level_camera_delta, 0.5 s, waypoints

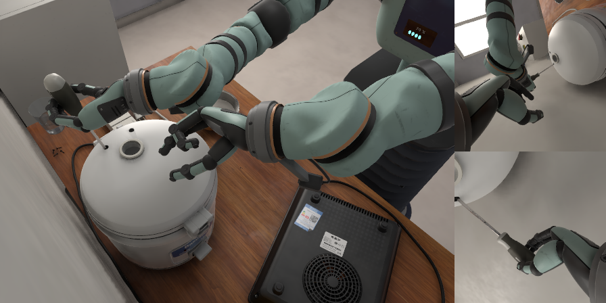R -243 381 381, -83 11 54, -53 13 -84, 23, tips 13 20 105, 20 55 106, 6 56 105. L -65 352 246, -81 47 -36, 41 0 -91, 15, tips 13 -20 104, 13 -59 105, 5 -37 62. Camera 778, 1 80 59, 100 -1 0

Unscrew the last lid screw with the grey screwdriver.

R500505500500501500486t503518495i499490497m500494498 L499500501500500500501t500501500i500500500m500501500
